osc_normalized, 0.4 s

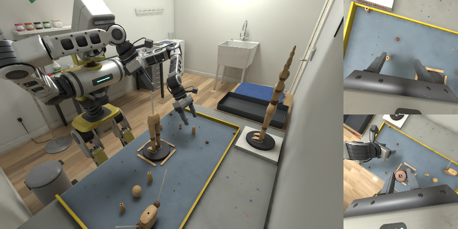R 440 -2 378, 35 34 -87, 70 -71 1, 32. L 529 180 142, 50 0 -87, 0 -100 0, 75. Base. Camera 867 -454 643, -49 68 -55, 82 58 -2

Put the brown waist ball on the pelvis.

[0.000, 0.002, -0.046, 0.000, 0.000, 0.000, 1.00, 0.000, 0.000, 0.000, 0.000, 0.000, 0.000, -0.37, 0.000, 0.000, 0.000]
